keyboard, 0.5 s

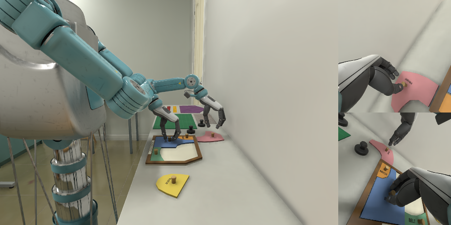R -1 290 796, -4 100 -1, 95 3 -32, 19, tips 14 29 125, 21 63 125, 4 64 125. L 199 255 853, 0 100 0, -93 0 37, 24, tips 15 -27 124, 22 -67 126, 4 -66 125. Base. Camera 319, 0 22 98, 100 1 0

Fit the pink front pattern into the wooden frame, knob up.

R> r14 z5 index 0 -2 0
